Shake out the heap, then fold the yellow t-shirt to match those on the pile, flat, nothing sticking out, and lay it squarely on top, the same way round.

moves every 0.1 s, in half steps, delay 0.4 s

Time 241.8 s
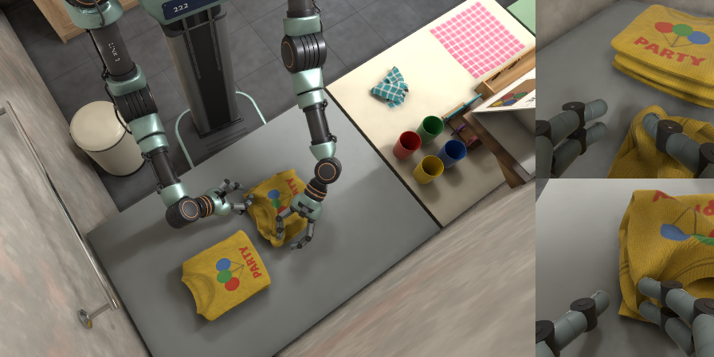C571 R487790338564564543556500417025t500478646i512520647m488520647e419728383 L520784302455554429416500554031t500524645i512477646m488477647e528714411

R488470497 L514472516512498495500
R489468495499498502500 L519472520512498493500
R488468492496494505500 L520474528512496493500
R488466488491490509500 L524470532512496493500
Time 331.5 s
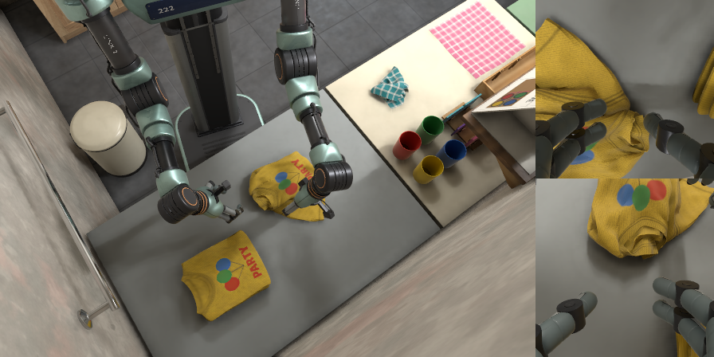C571 R478768327541587529558500419050t500466646i512533647m488533647e426724385 L524775324468595496428473436032t500525646i512476647m488476647e523717404

L509492497513466492500
L511492497513466492500
L511492497514466490500
L513492498514468490500
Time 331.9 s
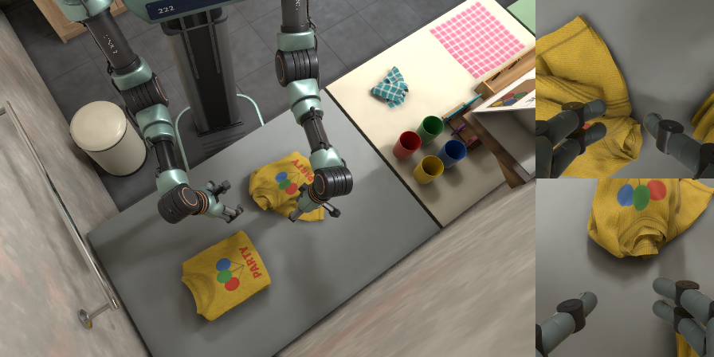C571 R478768327541587529558500419050t500466646i512533647m488533647e426724385 L527774323474596501444485419032t500525646i512476647m488476647e523714400

L512490495514468490500
L511490497514466490500
L511490497512466489500
L511490499510468488500
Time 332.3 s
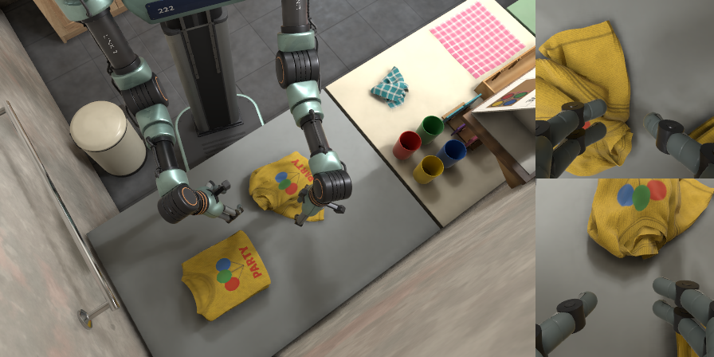C571 R478768327541587529558500419050t500466646i512533647m488533647e426724385 L529773322479598504464496407032t500525646i512476647m488476647e523712397

L506492500
L501496503503492497500
hold
hold
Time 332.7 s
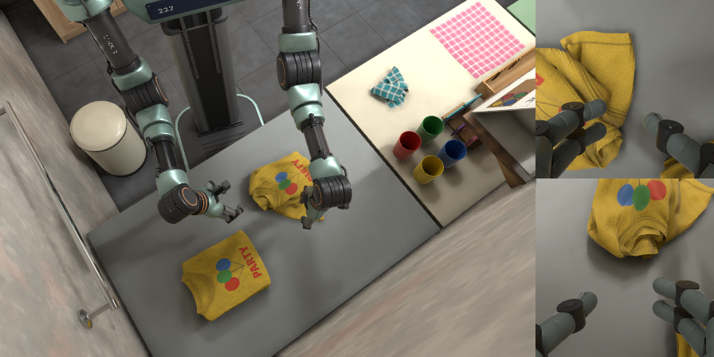C571 R478768327541587529558500419050t500466646i512533647m488533647e426724385 L532772321485598509487507401032t500525646i512476647m488476647e524708394

R499500502 L499498502
R499508502e501508496 L499508502e501506496
R499524502e501526496 L499524502e501524496
R499540502e501540496 L499540502e503540499
R499548502e499544496 L499546502e503542497
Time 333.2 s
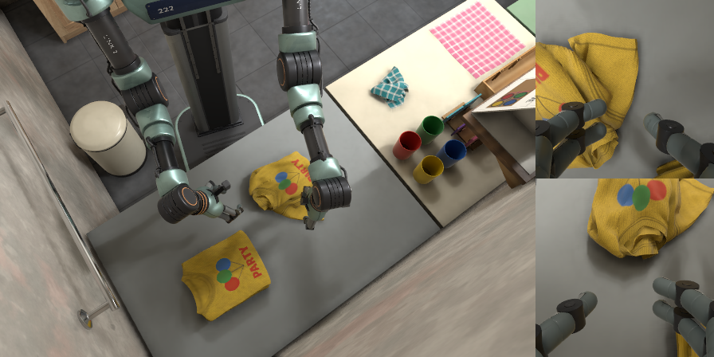C571 R478768327541587529558500419050t500466646i512533647m488533647e426724385 L533771321487599510494510401032t500525646i512476647m488476647e524707393

R499548502e499544496 L499548502e503542497
R499540502e501542496 L499540502e501542498
R499524504e501532496 L499524502e501532498
hold
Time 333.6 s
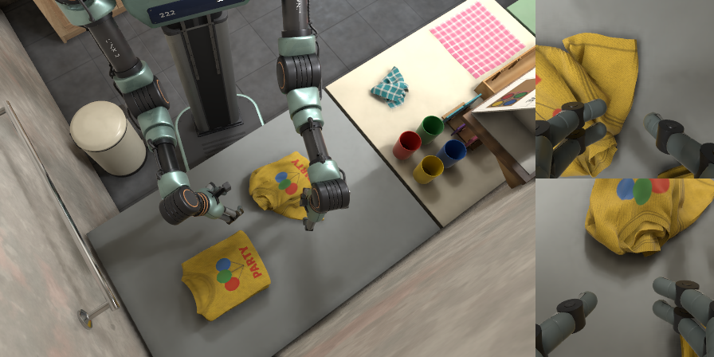C571 R478773327541587529558500419050t500466646i512533647m488533647e426729385 L533776321487599510494509401032t500525646i512476647m488476647e524712393

R499498502
hold
hold
hold
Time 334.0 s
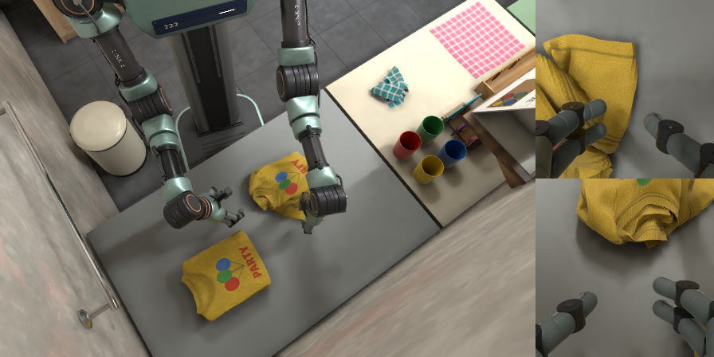C571 R478782327541587529558500419050t500466646i512533647m488533647e426737385 L533785320487599510494509401032t500525646i512476647m488476647e524721393

L499506502498500499500
L499514504
L498518506499500497500
L499518504
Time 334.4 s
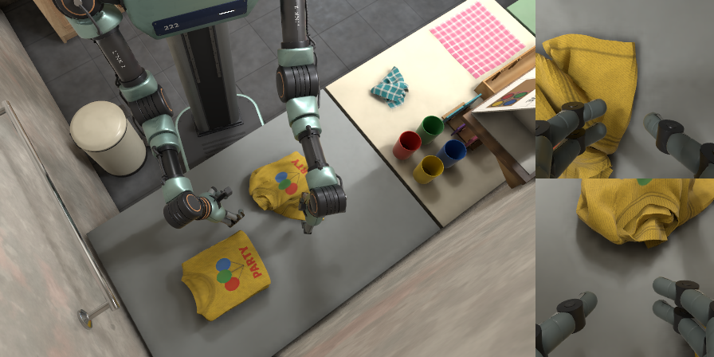C571 R478782327541587529558500419050t500466646i512533647m488533647e426738385 L533785320487599510494510401032t500525646i512476647m488476647e524721392

L499518502499500497500
L499518502
L499518504496500499500
L499518504
